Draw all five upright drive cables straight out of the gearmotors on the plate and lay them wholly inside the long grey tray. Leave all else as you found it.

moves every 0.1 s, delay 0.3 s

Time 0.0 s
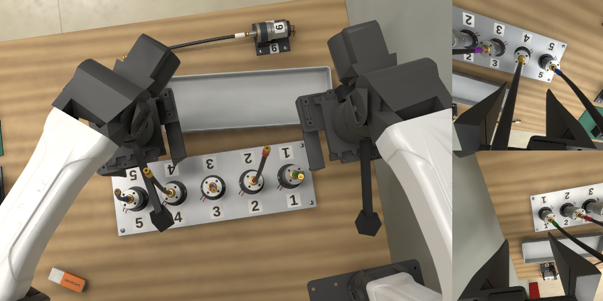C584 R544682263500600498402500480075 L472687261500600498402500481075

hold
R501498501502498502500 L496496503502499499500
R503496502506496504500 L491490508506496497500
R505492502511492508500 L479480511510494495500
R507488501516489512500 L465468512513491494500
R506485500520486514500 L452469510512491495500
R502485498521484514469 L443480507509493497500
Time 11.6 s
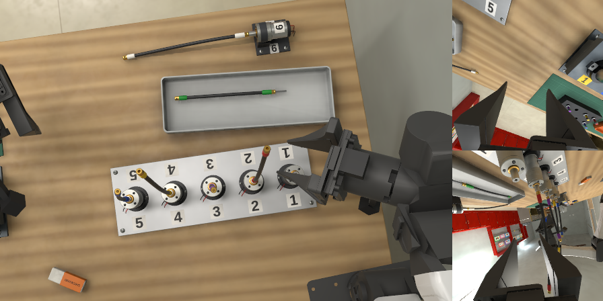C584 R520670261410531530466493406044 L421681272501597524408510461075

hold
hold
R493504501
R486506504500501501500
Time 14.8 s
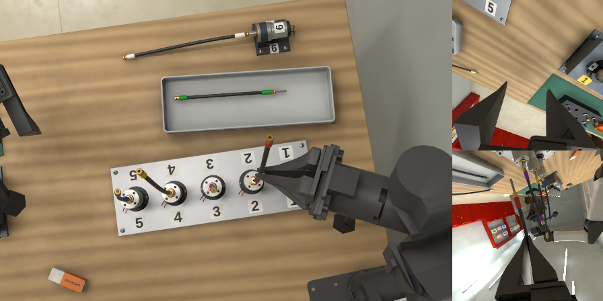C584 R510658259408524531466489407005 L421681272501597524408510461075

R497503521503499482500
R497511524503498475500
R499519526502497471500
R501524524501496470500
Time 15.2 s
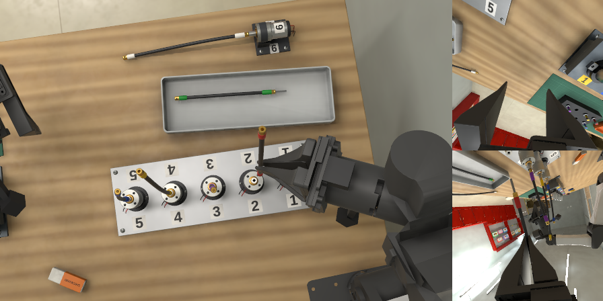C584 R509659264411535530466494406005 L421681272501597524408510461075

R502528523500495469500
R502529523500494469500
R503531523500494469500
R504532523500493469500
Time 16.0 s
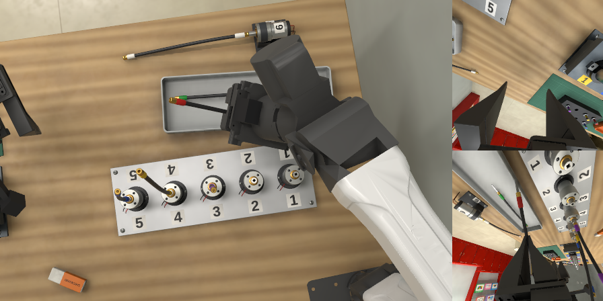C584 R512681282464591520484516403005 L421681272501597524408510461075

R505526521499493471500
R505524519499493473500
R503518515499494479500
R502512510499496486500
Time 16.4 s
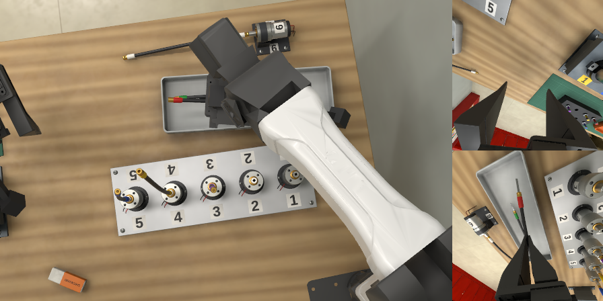C584 R514690289496598517497517402005 L421681272501597524408510461075

R500506506500497493500
hold
hold
hold
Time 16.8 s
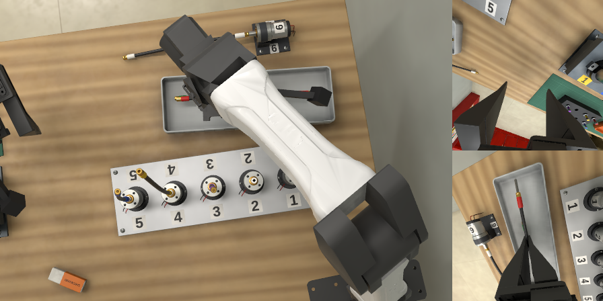C584 R516697294520597516507515401005 L420681272501597524408510461075

hold
hold
hold
hold
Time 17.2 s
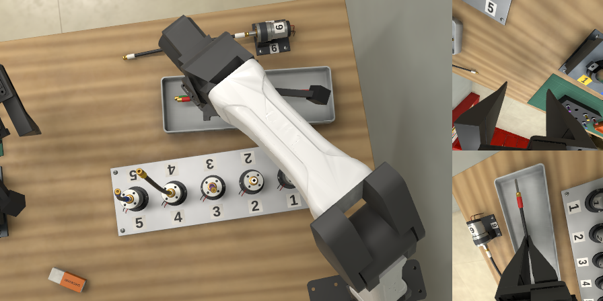C584 R516697294520597516508515401005 L421681272501597524408510461075

R499512501500499499500
R499523500
R499529498499499498500
R500528498
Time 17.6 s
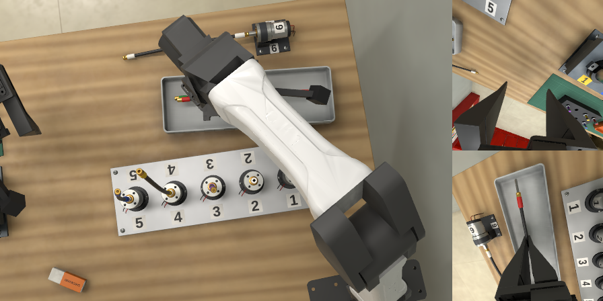C584 R516698294520597516508515401005 L421681272501597524408510461075

R501521499
R502514499499499498510
R501509499499499499509
hold
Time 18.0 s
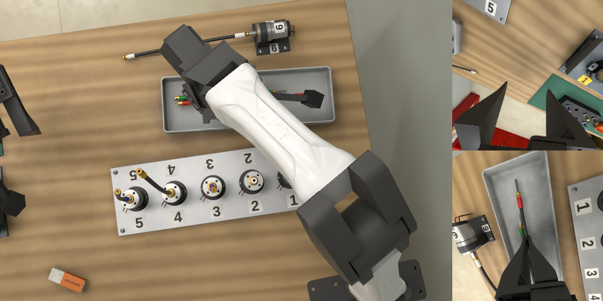C584 R516707294520597516508515401005 L421681272501597524408510461075

hold
hold
hold
R502494498
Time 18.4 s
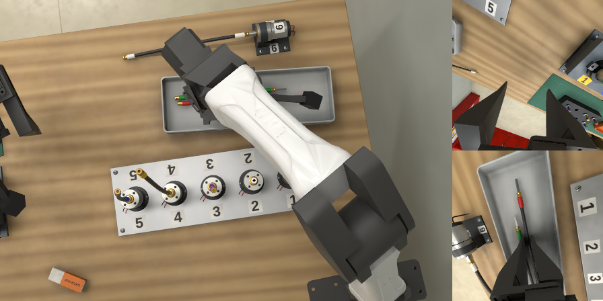C584 R516708294520597516508515401014 L421681272501597524408510461075

R502482497499499500500
R497468492500500509500
R491458487501501520530
R489458480502502528500
R492468474502502531500
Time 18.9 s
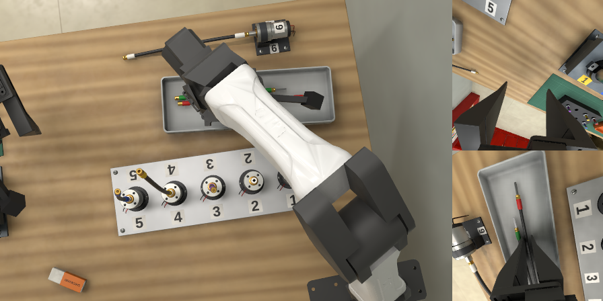C584 R517706293522597514508512401014 L421681272501597524408510461075

R493479470500502531500
R493483468500502532500
R492482469500502532500
R493481469500502532500
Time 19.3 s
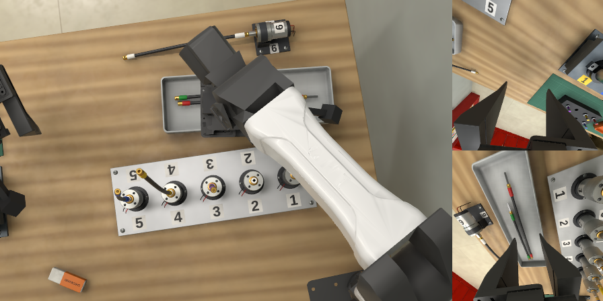C584 R513692286490598516502517401044 L421681272501597524408510461075

R491482470501502532500
R491483468501501533500
R491482468500500532500
R492480468500499532500
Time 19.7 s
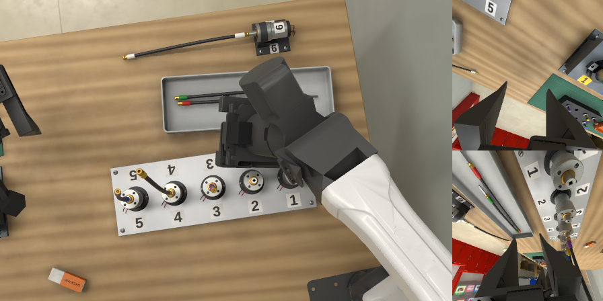C584 R509684273445581518491516402044 L421681272501597524408510461075

R493479470500498530500
R494480472499498528500
R496484478499498522500
R498490485499498514500
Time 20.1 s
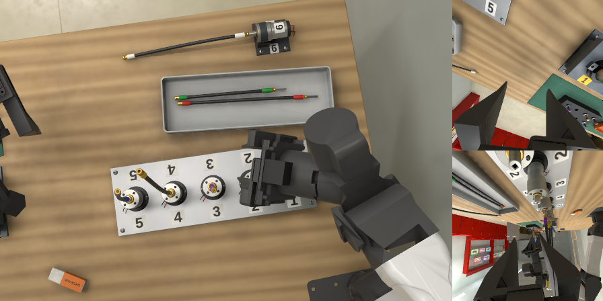C584 R505677263418554519485513402044 L420681272501597524408510461075

R499496492500499508500
hold
hold
hold
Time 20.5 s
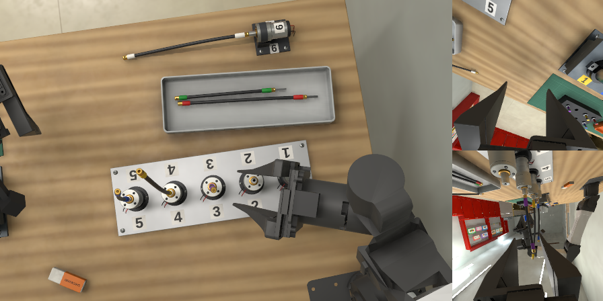C584 R503670254405526517485509402044 L421681272501597524408510461075

R493503500
R485504501499500501500
R480507502
R480508501
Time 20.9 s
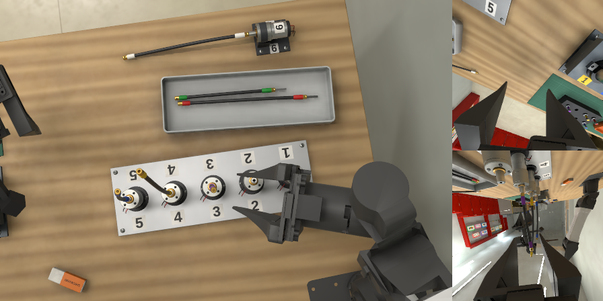C584 R503670254405524517484509402044 L421681272501597524408510461075

R484508501499501500500
R488506501499501500462
hold
R496504500
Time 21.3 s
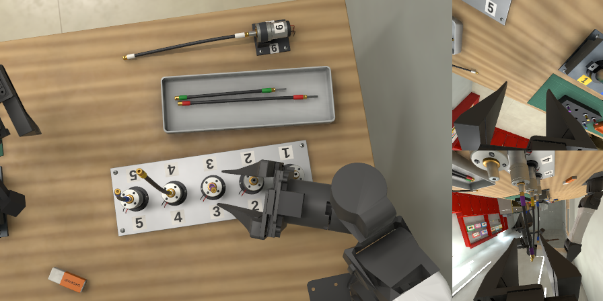C584 R496671254404523517484509402044 L421681272501597524408510461075

R498503500499500500500
R499503500499500500497
hold
hold
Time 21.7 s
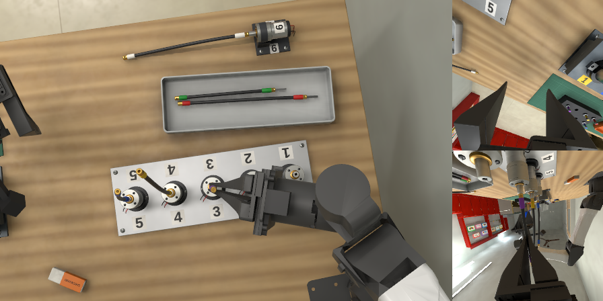C584 R493672255404523518484508402005 L421681272501597524408510461075

R500498499499500500504
R500491499
R500481499
R500471500
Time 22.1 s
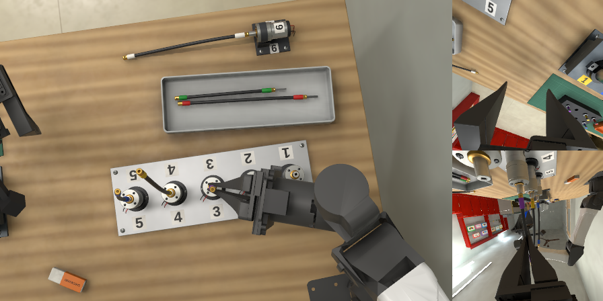C584 R493672255404523518484508402004 L421681272501597524408510461075

R498460500
R497451501
R495446502
R493446502
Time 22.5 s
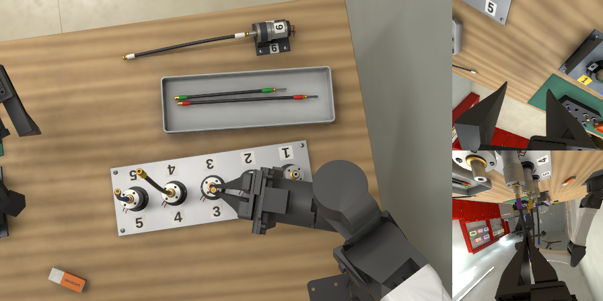C584 R494671254406529517482502402005 L421681272501597524408510461075

hold
R491452503
hold
hold
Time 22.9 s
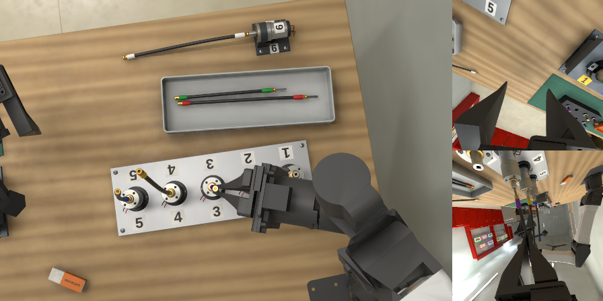C584 R496668254408534517481499402005 L421681272501597524408510461075

hold
R488448505515496514500
R486443507518495516500
R484439508520495518500
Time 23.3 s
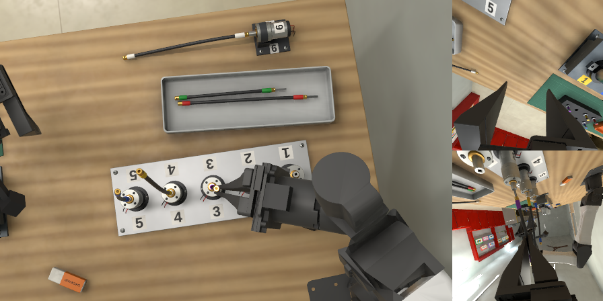C584 R496667254408535518480498402005 L421681272501597524408510461075

R483434507522494520500
R484435508
hold
hold
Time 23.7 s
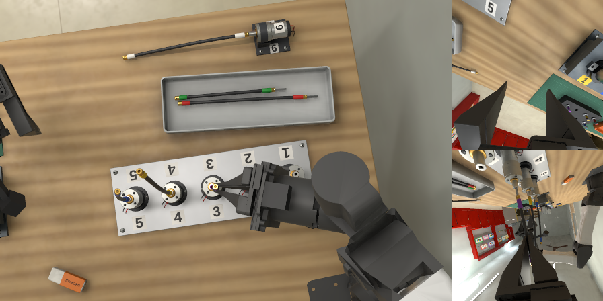C584 R495667254408534518480500402005 L421681272501597524408510461075

R486434506
hold
hold
R484429507523494521500
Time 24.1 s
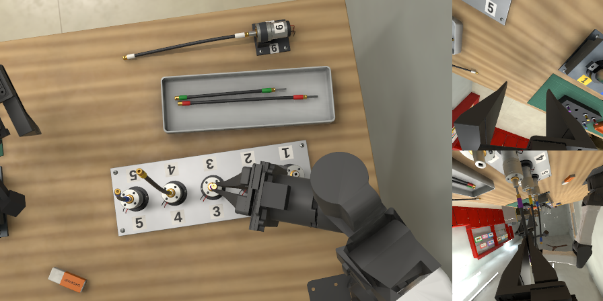C584 R495667255407533519480501402005 L421681272501597524408510461075

R482424509525494522500
R481420510527493524500
R481415511529494525500
R482415510529494525500
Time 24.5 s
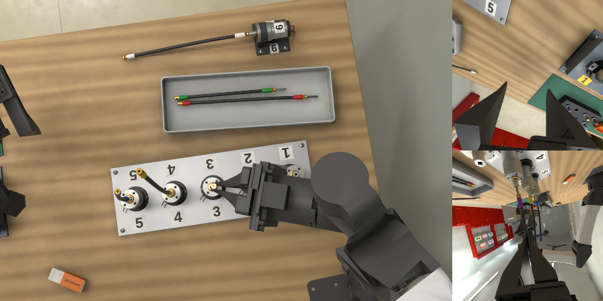C584 R495667255407532519481501402005 L421681272501597524408510461075

hold
hold
hold
hold
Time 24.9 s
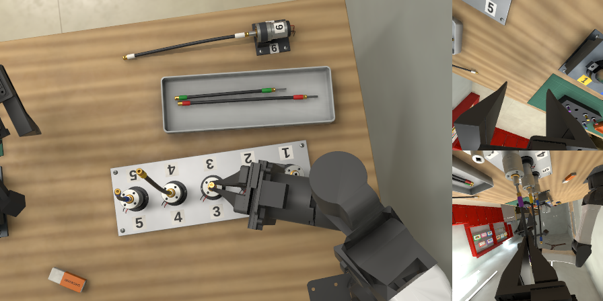C584 R494667256407531519481501402005 L421681272501597524408510461075

hold
R482409511531494525500
R481404512533493527500
R480399514535493528500
R479394513536494529500
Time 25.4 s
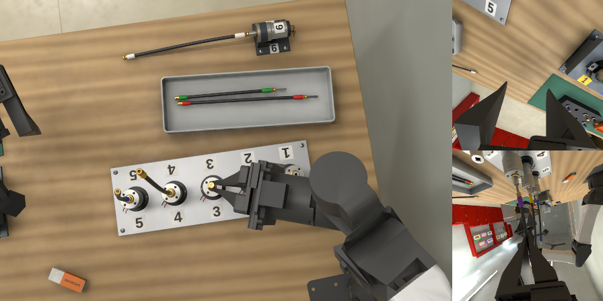C584 R494666256407530519481502402005 L421681272501597524408510461075

R481393513537494529500
hold
hold
hold
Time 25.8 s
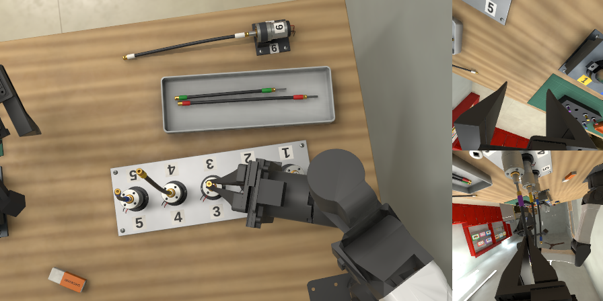C584 R493666256406529518482502402005 L421681272501597524408510461075

R500500500500500500500 L500500500500500500500
hold
hold
hold
hold
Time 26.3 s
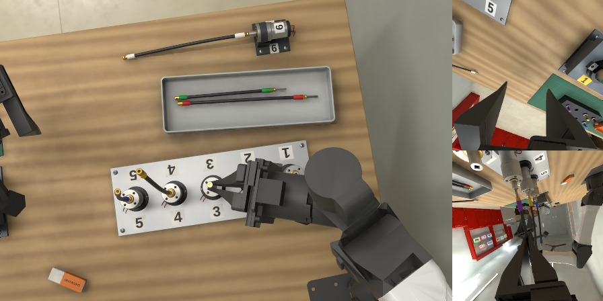C584 R494668255407532517482499402005 L421681272501597523408510461075

hold
hold
hold
hold
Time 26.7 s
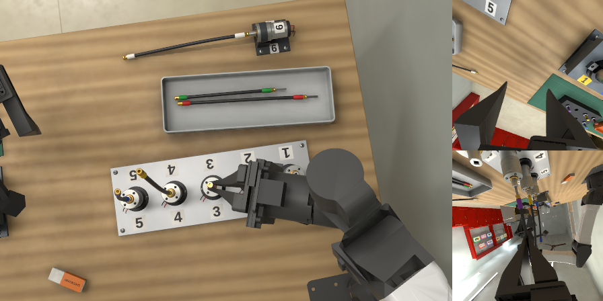C584 R494668255407532517482499402005 L421681272501597523408510461075

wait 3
R495492503507499506500
R494492503510498509500
R494491502511497509500
R494491501511497508500
hold
R497491503506499505500
hold
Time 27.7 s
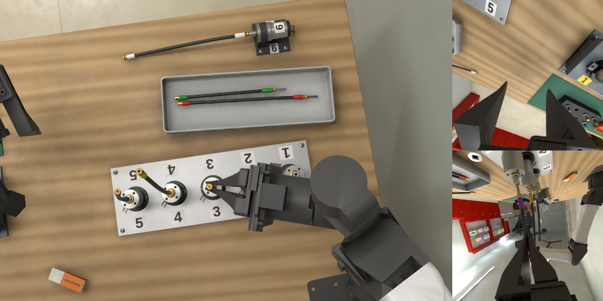C584 R492668255405526517484505401005 L421681272501597523408510461075

hold
hold
R496486503506500504500
R494481504508499506500
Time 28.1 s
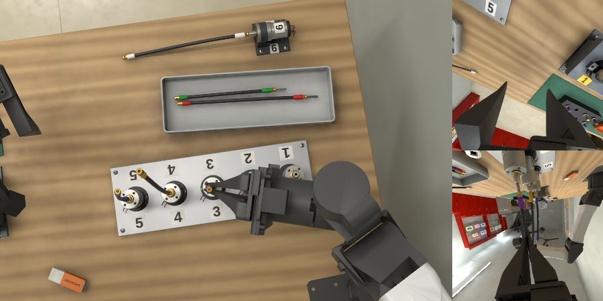C584 R492668255404522517485507401005 L421681272501597523408510461075

R493474506510499508500
R491466506512498510500
R489459507514497511500
R488452508516497513500
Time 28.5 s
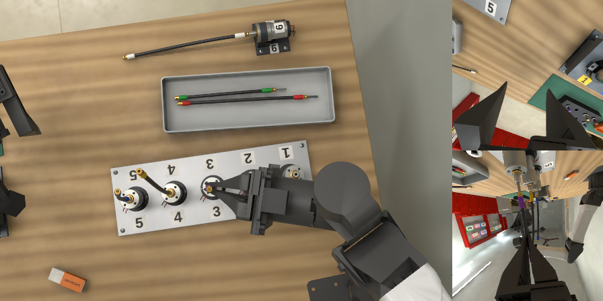C584 R492668255404522517485508401005 L421681272501597523408510461075

R487446508518497514500
R486442508519497515500
R486441509
R487441509519497516500
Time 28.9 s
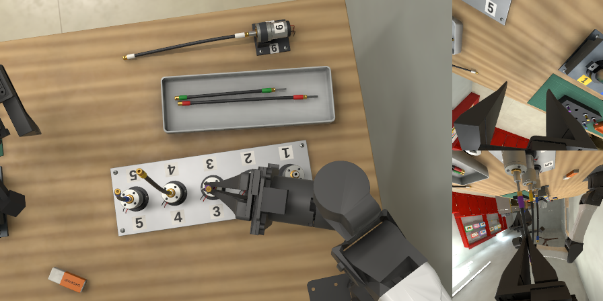C584 R492667255404521516485508401005 L421681272501597523408510461075

hold
hold
R486439511521497516500
R484437515522497517500
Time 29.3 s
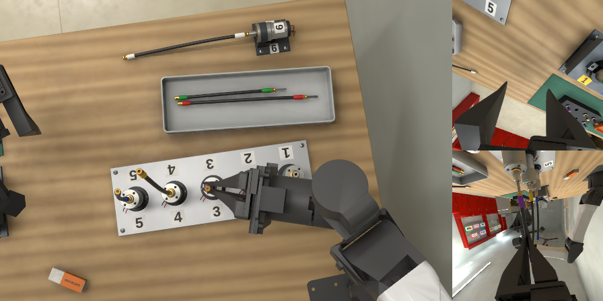C584 R491667255404521516485507401005 L421681272501597523408510461075

R482435519524498518500
R482433522525499518500
R483430524526499518500
R484430522526499518500
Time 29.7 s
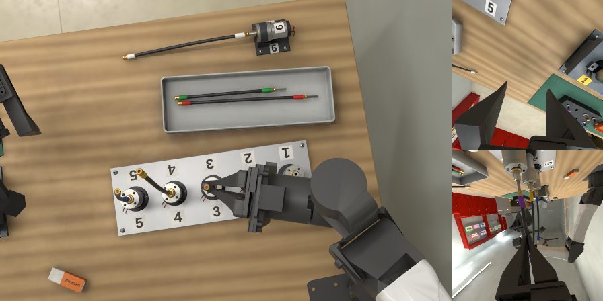C584 R491667256404521516486507401005 L421681272501597523408510461075

R486430520
R487429519
hold
hold
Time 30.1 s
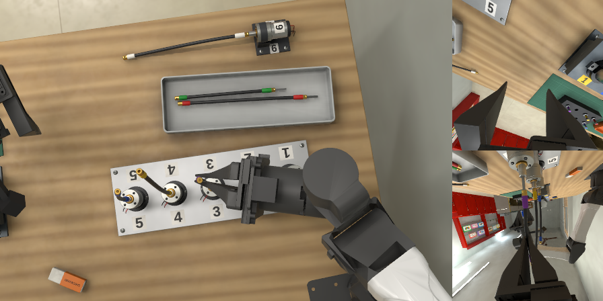C584 R488667259403520515486508401005 L421681272501597523408510461075

R493428515
R497428511525500518500
R499429507
R499430505525500517500
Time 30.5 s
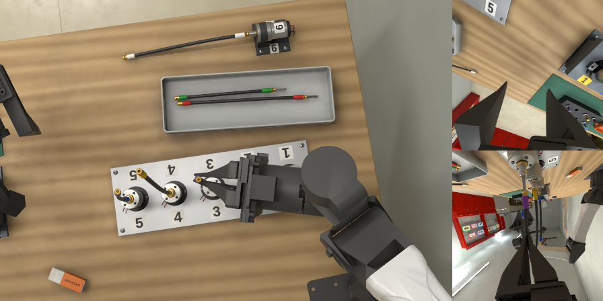C584 R488667259403520515487508401005 L421681272501597523408510461075

R499430504525500517500
R498431503524499517500
R497431503
R496431504
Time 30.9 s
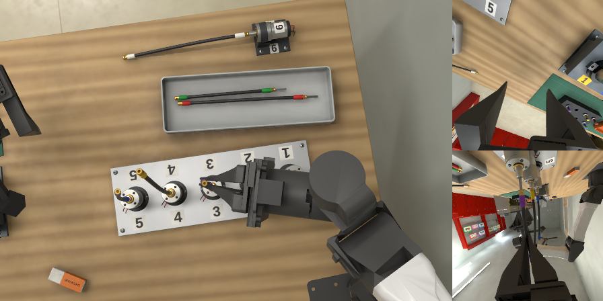C584 R491666257403521515486507401005 L421681272501597523408510461075

R494431504524497518500
hold
hold
hold
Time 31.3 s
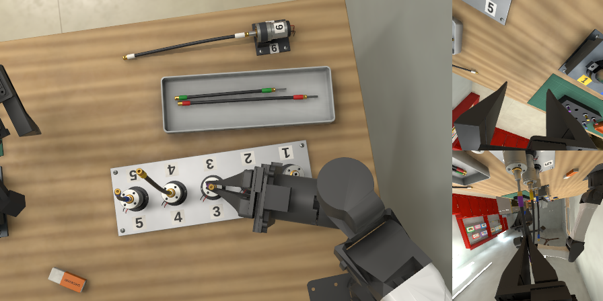C584 R493666256404522517484507402005 L421681272501597523408510461075

R495432504
R498432503
R499432502
R498432501
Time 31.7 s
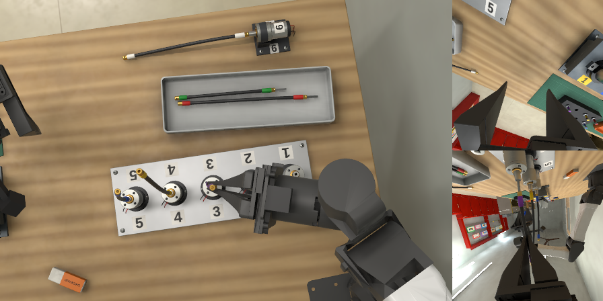C584 R494666256404522518483507402005 L421681272501597523408510461075

R498432501
R498432501
R497432502
hold
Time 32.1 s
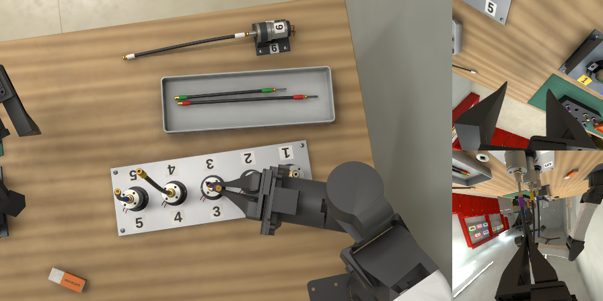C584 R495666255404522519482507402005 L421681272501597523408510461075

hold
hold
R491448503520496513500
R486463504515497509500
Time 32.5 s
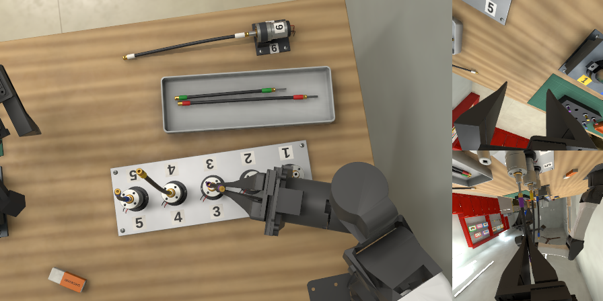C584 R496666255404521519482507402005 L421681272501597523408510461075

R482476506511498506500
R482489507506499503521
R487498507502501499500
R492506506498503496500
R495516504496504492500
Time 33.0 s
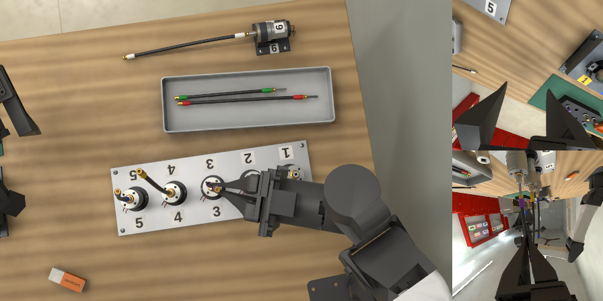C584 R493668255404522519483509402005 L421681272501597523408510461075

R498528502492505488500
R500530502491505487500
R500527502493504489500
R499520502495503491500
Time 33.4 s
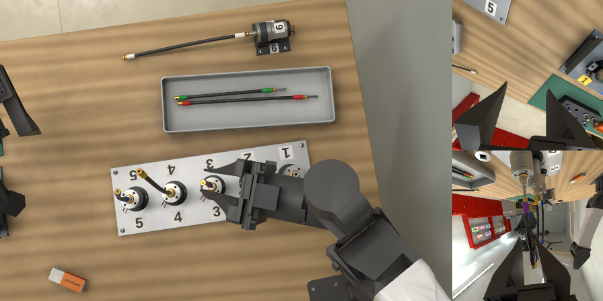C584 R491673257407531522479507402026 L421681272501597523408510461075

R499512502496503494500
R499505502
R499501501499501499500
hold
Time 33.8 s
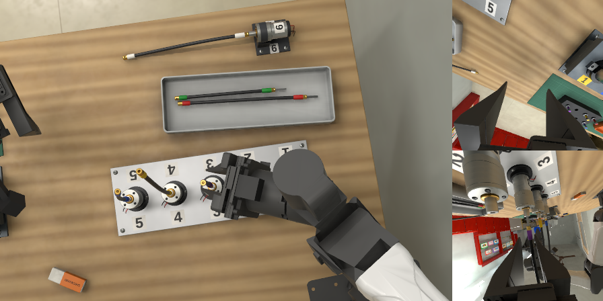C584 R491683258414546523475501403026 L421681272501597523408510461075

hold
R497502497
R496503495500500500474
R497504496
R501504500
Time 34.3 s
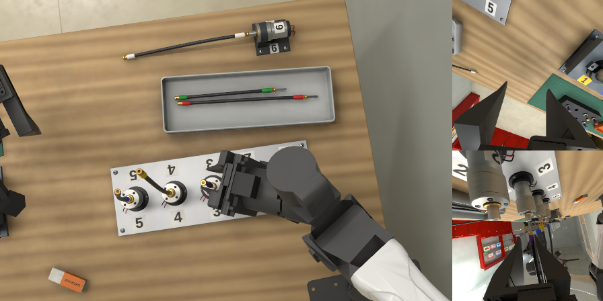C584 R491684258415547523474500403026 L421681272501597523408510461075

hold
hold
hold
hold
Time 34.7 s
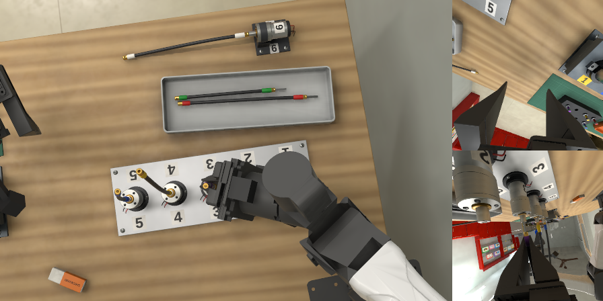C584 R490684256414547522475499403007 L421681272501597523408510461075

hold
R500500500502501502500
R499496499503500505500
R499492500503500505500
R498487500503500505500
R498479499
